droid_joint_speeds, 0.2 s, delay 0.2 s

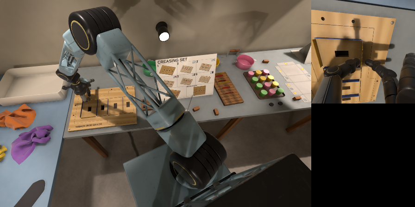R joints -19 56 13 84 -28 39 64, 772 333 73, 11 -7 -99, 95 -29 13, 12, tips 0 -20 176, 30 120 161, 0 15 178, -30 124 157. Torso joints 584. Base. Head -25 56. Camera 5 174 923, 50 -24 -83, -42 -91 0

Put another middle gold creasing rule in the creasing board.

[0.29, -0.42, 0.15, 0.52, -0.04, -0.10, -0.05, 1.00, 0.000, 0.010, -0.007, 0.000, -0.004, 0.007, 0.000, -0.019, -0.008, 0.000, -0.009, 0.012, -0.006, 0.000, 0.000, 0.00, 0.00, 0.00]
